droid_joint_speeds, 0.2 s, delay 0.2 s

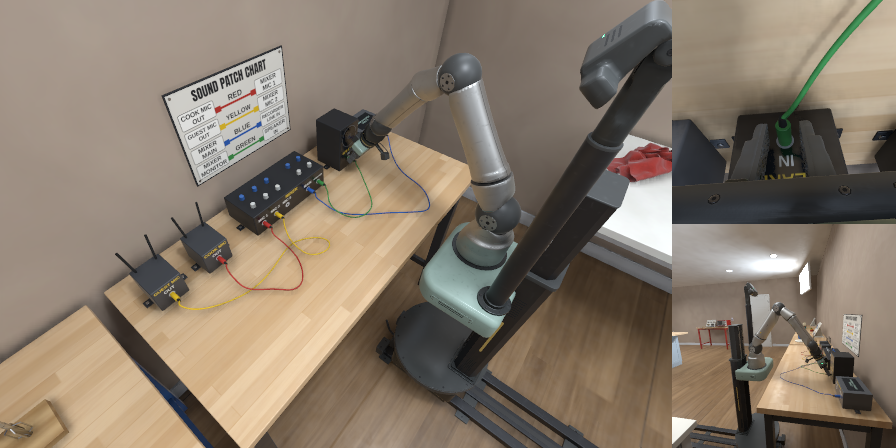R joints 6 30 -7 113 48 12 -56, 612 -98 50, 50 0 -87, 0 100 -1, 28. Torso joints 504. Base. Camera -26 799 878, 42 -52 -74, -77 -63 1

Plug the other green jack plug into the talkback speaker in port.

[-0.17, -0.27, -0.22, 0.15, -0.15, 0.14, 0.16, 0.74, 0.000, 0.000, 0.000, 0.00]
